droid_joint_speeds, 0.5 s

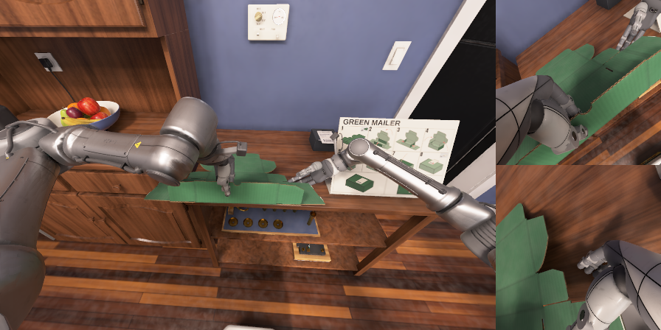R joints 46 55 -41 98 107 -67 94, 638 -139 886, -36 92 -16, 42 1 -91, 104, tips 9 -10 133, 25 112 135, 6 113 135, -12 113 132. L joints 74 55 -57 146 74 -97 101, 473 85 990, -29 -6 -96, -96 7 28, 0, tips 18 -46 132, 21 -60 134, 7 -58 134, -11 -56 131. Torso joints 658. Base. Camera 166 5 1366, 74 5 -67, 7 -100 0

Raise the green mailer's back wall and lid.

[0.00, 0.00, 0.00, 0.00, 0.00, 0.00, 0.00, 0.00, 0.000, 0.000, 0.000, 0.000, 0.000, 0.000, 0.000, 0.000, 0.000, 0.000, 0.000, 0.000, 0.01, 0.00, 0.00, 0.02, 0.01, -0.01, 0.02, 1.00, 0.000, 0.000, -0.002, 0.000, 0.000, 0.000, 0.000, 0.000, 0.000, 0.000, 0.000, 0.000, 0.000, 0.000, 0.000, 0.000]
